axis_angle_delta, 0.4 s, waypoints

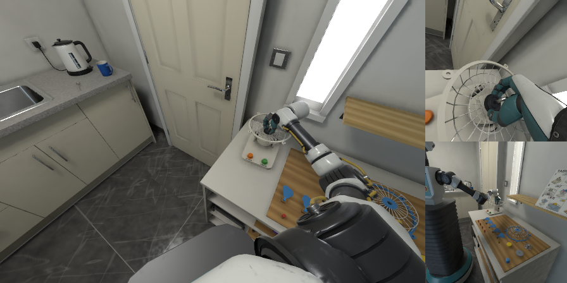R 475 -579 135, 0 0 -100, 97 -26 0, 34, tips 14 23 124, 24 70 125, 7 73 125, -10 41 57, -22 41 52. Base. Head -26 47. Camera 70 -41 705, 60 -30 -74, -44 -90 0

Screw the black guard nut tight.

position: 0.0 0.0 -0.1; rotation: 0.00 0.00 -1.00 48.3; gripper: 1.9; thumb: 0.3 1.6 -0.4; index: -0.1 -0.8 -0.2; middle: 0.0 -0.9 -0.3; ring: 0.0 0.0 0.0; little: 0.1 -0.1 0.0
base: 0.0 0.0 0.0
